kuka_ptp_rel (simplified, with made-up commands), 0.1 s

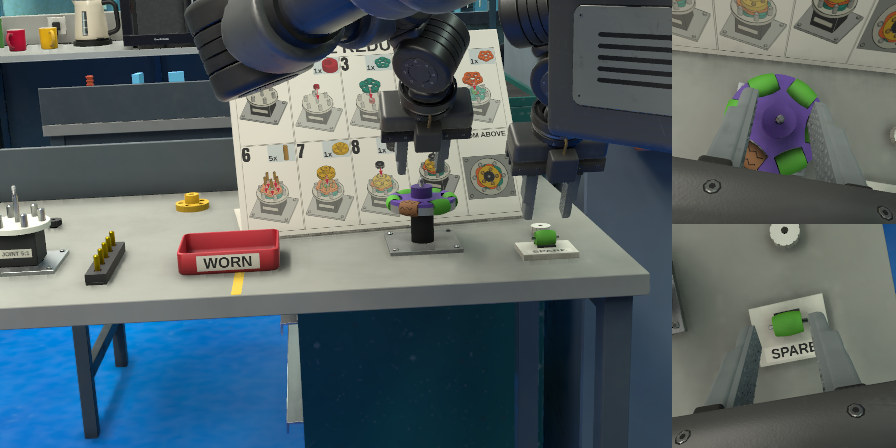R joints 99 3 -131 122 -75 -26 63, 464 -178 912, 39 -26 -88, -55 -84 0, 37. L joints 71 4 -80 86 -59 -45 -63, 605 -92 962, 55 -36 -76, -55 -84 0, 38. Torso joints 789. Base. Camera -414 754 1236, 79 -55 -26, -58 -81 -4

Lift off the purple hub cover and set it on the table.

L: PTP_REL {A1 -0.58, A2 0.08, A3 -0.62, A4 -0.37, A5 1.45, A6 -0.12, A7 -1.04}
